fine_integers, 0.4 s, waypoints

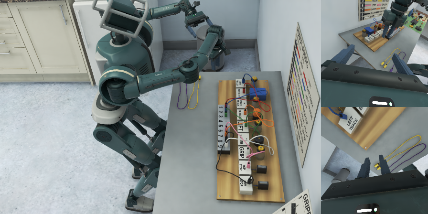R 456 158 152, -1 5 -100, -56 -83 -3, 27. L 391 377 225, 53 -76 -39, -82 -57 1, 110. Base. Camera 474 -1379 1293, -16 72 -67, 99 12 -11
45553,15789,15153,-29658,9022,284,2698,39086,37694,22456,20076,-10423,13248,11000,0,0,0

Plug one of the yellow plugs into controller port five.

40931,17396,12943,-25372,13277,3655,2698,39089,37680,22449,20029,-10262,13353,11000,-28,-9,-2
